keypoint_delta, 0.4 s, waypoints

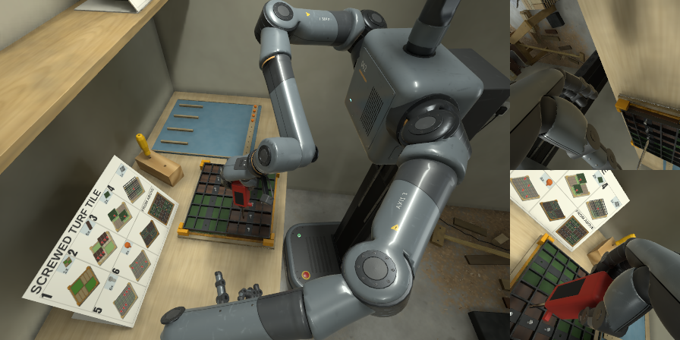R -41 587 427, 9 96 26, -96 2 27, 35, tips 16 21 123, 26 73 125, 6 73 124, -14 43 57. L -48 690 191, -1 24 97, -77 -63 14, 94, tips 17 8 123, 29 -101 125, 6 -103 125, -13 -40 67. Base. Camera 1726, 0 77 63, 100 0 0

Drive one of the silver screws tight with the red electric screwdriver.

R513525489488500501518499497t507548478i498472491m500474489r500500500 L500500500496496501503502500t500500500i500500500m500500500r500500500 B500500500
